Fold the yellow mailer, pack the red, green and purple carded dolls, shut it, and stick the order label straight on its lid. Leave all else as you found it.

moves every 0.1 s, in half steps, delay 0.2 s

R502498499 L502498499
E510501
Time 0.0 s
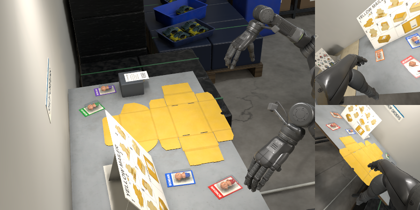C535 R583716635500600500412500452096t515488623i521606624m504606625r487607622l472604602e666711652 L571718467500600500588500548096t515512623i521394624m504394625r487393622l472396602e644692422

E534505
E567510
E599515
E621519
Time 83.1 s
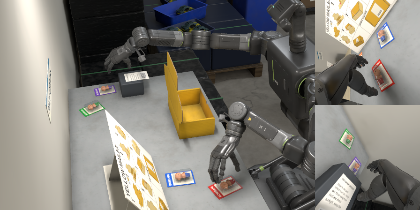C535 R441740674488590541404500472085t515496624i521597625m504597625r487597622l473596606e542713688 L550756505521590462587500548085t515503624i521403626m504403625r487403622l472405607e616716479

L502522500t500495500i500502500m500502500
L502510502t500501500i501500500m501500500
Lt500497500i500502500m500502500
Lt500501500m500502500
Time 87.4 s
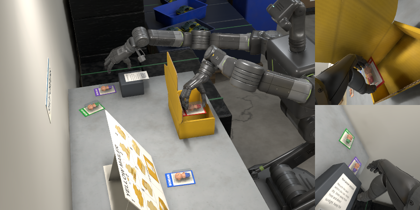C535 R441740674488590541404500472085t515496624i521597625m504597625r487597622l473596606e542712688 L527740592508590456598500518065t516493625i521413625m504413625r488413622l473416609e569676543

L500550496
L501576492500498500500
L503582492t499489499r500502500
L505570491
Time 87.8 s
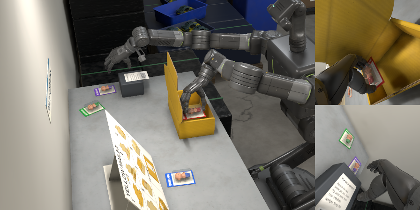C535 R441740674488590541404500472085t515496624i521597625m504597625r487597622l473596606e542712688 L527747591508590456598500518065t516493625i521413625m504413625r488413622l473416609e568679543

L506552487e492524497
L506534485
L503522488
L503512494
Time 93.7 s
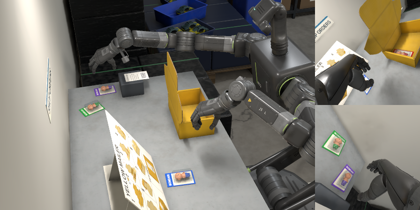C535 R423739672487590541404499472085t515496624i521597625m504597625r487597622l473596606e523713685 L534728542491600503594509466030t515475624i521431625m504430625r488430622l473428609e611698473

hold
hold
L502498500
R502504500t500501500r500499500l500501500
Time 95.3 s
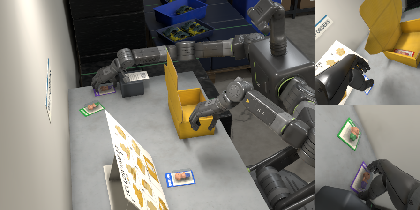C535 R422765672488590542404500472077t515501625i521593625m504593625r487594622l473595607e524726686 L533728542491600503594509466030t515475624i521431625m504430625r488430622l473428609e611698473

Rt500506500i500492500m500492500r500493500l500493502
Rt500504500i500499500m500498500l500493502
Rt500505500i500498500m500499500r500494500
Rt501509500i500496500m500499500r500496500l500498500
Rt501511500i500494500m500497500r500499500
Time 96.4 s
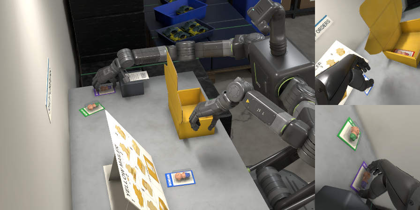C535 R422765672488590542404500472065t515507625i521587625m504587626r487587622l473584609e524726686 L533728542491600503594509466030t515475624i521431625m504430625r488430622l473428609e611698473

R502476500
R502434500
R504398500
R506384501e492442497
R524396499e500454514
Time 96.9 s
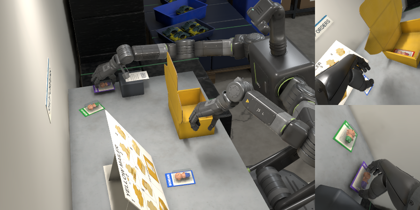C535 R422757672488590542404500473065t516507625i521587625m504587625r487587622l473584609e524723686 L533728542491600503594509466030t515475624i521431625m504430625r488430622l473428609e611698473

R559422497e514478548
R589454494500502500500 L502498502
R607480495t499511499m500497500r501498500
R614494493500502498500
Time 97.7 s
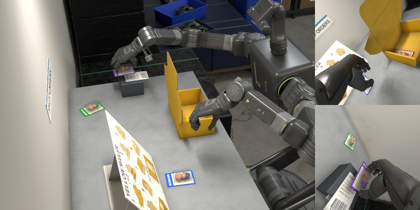C535 R452736669488590543404499473065t515507624i521587625m504587625r488587622l473584609e533719707 L533728542491600503594509466030t515475624i521431625m504430625r488430622l473428609e611697473

R616498492500502498500
R616498492
R616500490
R614498489500502498500
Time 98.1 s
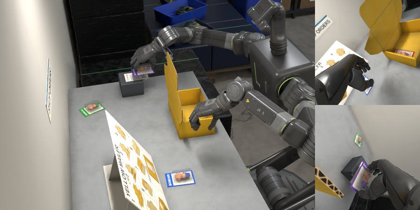C535 R476736667488590543403499475065t515507624i521587625m504587625r488587622l473584609e540719717 L533728542491600503594509466030t515475624i521431625m504430625r488430622l473428609e611697473

R612498491500504498500e520484522
R612498487e516466520
R612498475498504498500e503452506
R600498453e477446477
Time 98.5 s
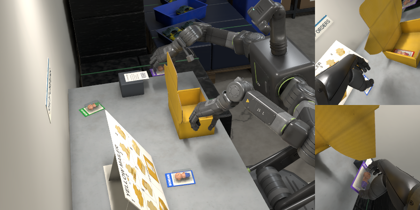C535 R498736666489590543403499476065t515507624i521587625m504587625r488587622l473584609e545719722 L533728542491600503594509466030t515475624i521431625m504430625r488430622l473428609e611698473

R577498427498504498500e450424448
R555500408500504496500e434406414
R536498396500506498500e430404391
R527500390e438416378
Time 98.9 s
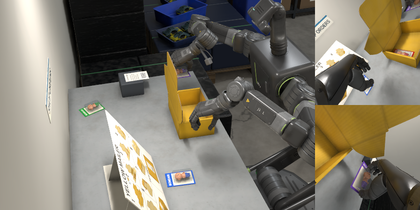C535 R517736655490590542402499478065t515507624i521587625m504587625r488587622l473584609e542707719 L533728542491600503594509466030t515475624i521431625m504430625r488430622l473428609e610698473

R521500388500504500500e453414372
R519506391e471418372
R514518397498504500500e486426378
R509524421e497446405
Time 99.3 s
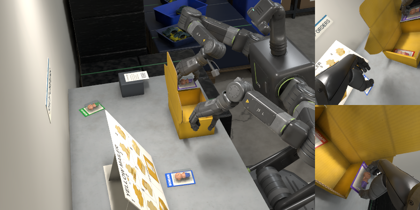C535 R522736632492590544402500481065t515507624i521587625m504587625r488587622l473584609e529689695 L533728542491600503594509466030t515475624i521431625m504430625r488430622l473428609e610698473

R503516458e502472446
hold
R502498504
hold
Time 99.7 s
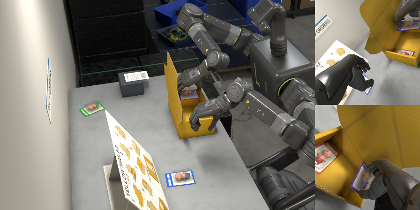C535 R523740618493590543401500483065t515507624i521587625m504587625r488587622l473584609e528677675 L533728541491600503594509466030t515475624i521431625m504430625r488430622l473428609e610698473

Rt501511500r499498500
hold
R500516502e501498494
R498550504e504486482
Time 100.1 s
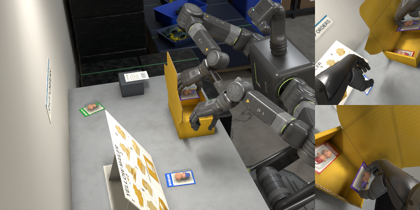C535 R523740618492590543401500483065t515507624i521587625m504587625r487587622l473584609e528677675 L533728542491600503594509466030t515475624i521431625m504430625r488430622l473428609e610698473

R495576505e501490472
R497582506500500500500e489516473
R499572510e484534482
R498554514
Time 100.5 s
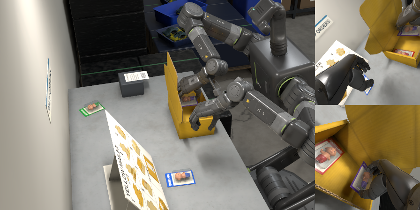C535 R522751619492590543401500483065t516507624i521587625m504587625r487587622l473584609e528675672 L533728542491600503594509466030t515475624i521431625m504430625r488430622l473428609e611697473

R500536516
R501520512
R501514508
hold
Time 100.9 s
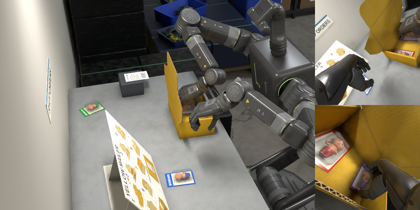C535 R522762621493590543402500483065t516507624i521587625m504587625r487587622l473584609e525681670 L533728542491600503594509466030t515475624i521431625m504430625r488430622l473428609e610698473

R502504502t499506500i500496500m500498500r500499500
Rt500501500i500499500m500499500r500499500
Rt500499500i500501500m500501500r500501500l500501500
Rt500499500i500502500m500502500r500502500l500502500
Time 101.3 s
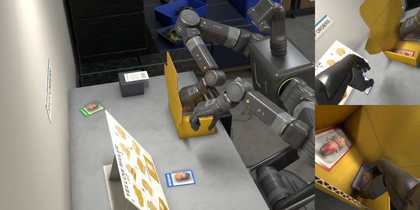C535 R522764621493590543401500483065t515507624i521587625m504587625r487587622l473584609e525683671 L533728541491600503594509466030t515475624i521431625m504430625r488430622l473428609e611698473

Rt500499500i500503500m500503500r500503500l500503500
Rt500498500i500503500m500503500r500503500l501501500
Rt500495500i500505500m500505500r500505500l500507498
Ri500503500m500503500l500508498
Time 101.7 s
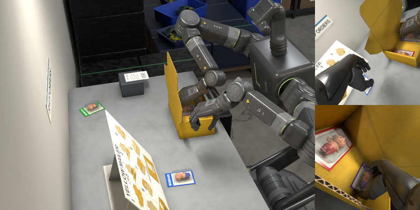C535 R522764621493590543402500483070t516505624i521590625m504590625r487589622l473586609e525683670 L533728542491600503594509466030t515475624i521431625m504430625r488430622l473428609e611698473

Rr501503500
hold
hold
hold
hold
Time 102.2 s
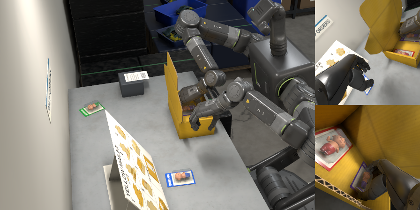C535 R522764621493590543402500483078t515500624i521593625m504593625r488593622l473595607e525683670 L533728542491600503594509466030t515475624i521431625m504430625r488430622l473428609e611698473

hold
R500498504
hold
hold
R502498502
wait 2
R502452496
R505406495e526444517
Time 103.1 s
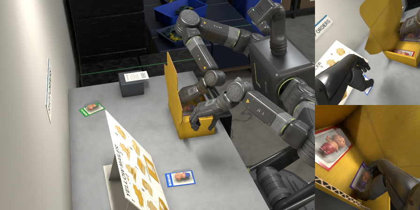C535 R522764622493590543402500483078t515500624i521593625m504593625r488593622l473595607e525683671 L533728542491600503594509466030t515475624i521431625m504430625r488430622l473428609e611698473

R508382501e536428532
R512392516496500500500t500499500i500501500m500501500r500502500l500501499
R504422555484500496500
R491454596474500495500t500498500i500502500m500502500r500502500l499502499
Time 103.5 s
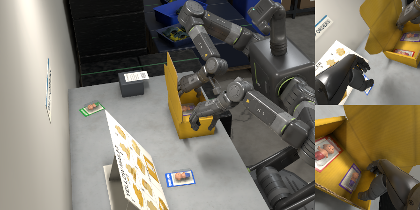C535 R522746621492590543402500483078t515500624i521593625m504593625r488593622l473594607e529674674 L533728541491600503594509466030t515475624i521431625m504430625r488430622l473428609e611697473

R482478619468500494500m500502500
R481486623466500494500t500498500i499502500m500503500r500502500l500502499e600574695
R482488619466500494500m500502500l500501500e622594676
R478490614468500494500i500502500m500502500r500502500l500502500e632604642
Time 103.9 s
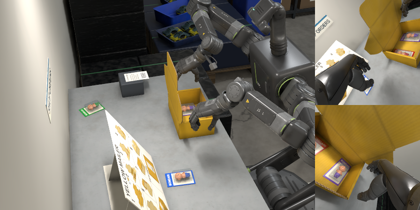C535 R520738639496597525402500482082t515498624i522595625m504595625r488596622l472596606e540676705 L533728542491600503594509466030t515475624i521431625m504430625r488430622l473428609e610697473

R455494595472496495500t500499500
R428494566476492497500
R405498523486488498500
R395502486494486501500
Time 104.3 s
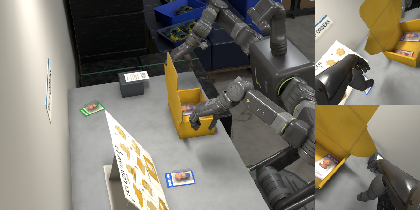C535 R513736659499600504402500480086t515496624i521597625m504597625r487598622l472597606e565695735 L533728542491600503594509466030t515475624i521431625m504430625r488430622l473428609e611698473

R393504465500484502500e436468458
R392504461500484504500
R392500461500484504500
R394502461500484504500
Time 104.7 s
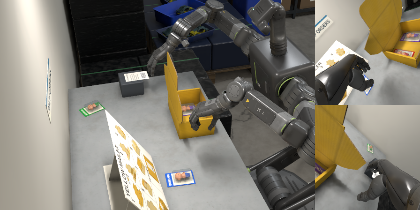C535 R492737657500600499405499470086t515496624i521597625m504597625r487598622l472596606e560696732 L533728542491600503594509466030t515475624i521431625m504430625r488430622l473428609e611698473

R396502462500484504500e433488438
R396504462500484504500e433490434
R394502461500484504500e434496426
R392502459500484504500
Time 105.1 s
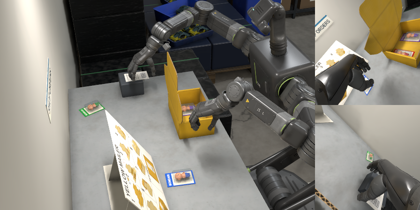C535 R469738650498600498409498459086t515496624i521597625m504597625r487598622l472596606e547692721 L533728542491600503594509466030t515475624i521431625m504430625r488430622l473428609e610698473

R392502459500484502500
R394504461500484502500
R406502463500484504500
R417502466500486504500
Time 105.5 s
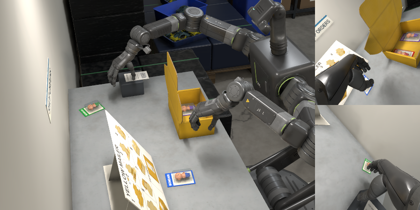C535 R447739643497600498414497449086t515496624i521597625m504597625r487598622l472596606e533693705 L533728542491600503594509466030t515475624i521431625m504430625r488430622l473428609e611697473

R435500472500490502500
R466500482
R491500491500498502500
hold
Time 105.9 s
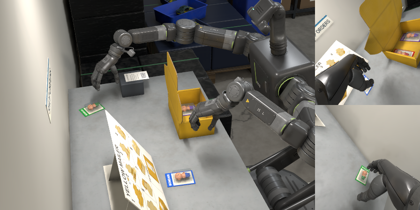C535 R430739637496600497418495442086t515496624i521597625m504597625r487598622l472596606e523699684 L533728542491600503594509466030t515475624i521431625m504430625r488430622l473428609e611697473

hold
hold
hold
hold
R504496496
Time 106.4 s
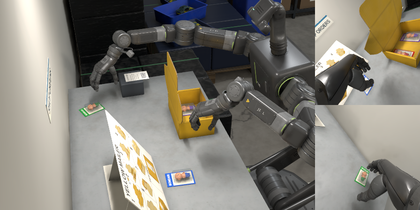C535 R430740637496600497419495442086t515496624i521597625m504597625r487598622l472596606e522699682 L533728542491600503594509466030t515475624i521431625m504430625r488430622l473428609e611697473

hold
hold
hold
B502500500
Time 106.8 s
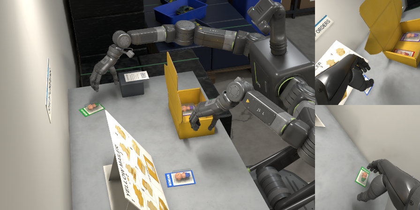C535 R430739636496600497419495442086t515496624i521597625m504597625r487598622l472596606e522699682 L533728542491600503594509466030t515475624i521431625m504430625r488430622l473428609e611697473

B511500500
B525499500
B536499500
B541498500
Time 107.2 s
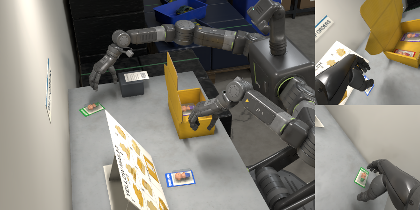C535 R428738636495600497419494442086t515496624i521597625m504597625r487598622l472596606e521699681 L531727541491600503594510466030t515475624i521431625m504430625r488430622l473428609e609697473

B537499500
B526499500
hold
hold
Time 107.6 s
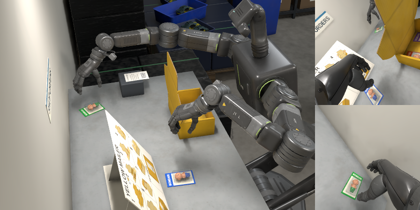C535 R410741633496600497419495442086t515496624i521597625m504597625r487598622l472596606e505700678 L512729539492600503594508466030t515475624i521431625m504430625r488430622l473428609e593697471

hold
hold
hold
hold
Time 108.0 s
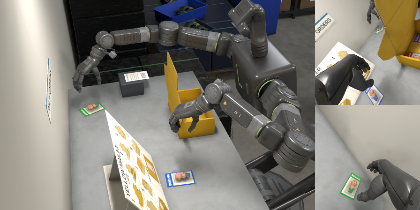C535 R411738633495600497419494442086t515496624i521597625m504597625r487598622l472596606e503699680 L515727539491600503594510466030t515475624i521431625m504430625r488430622l473428609e592697470

hold
hold
hold
hold
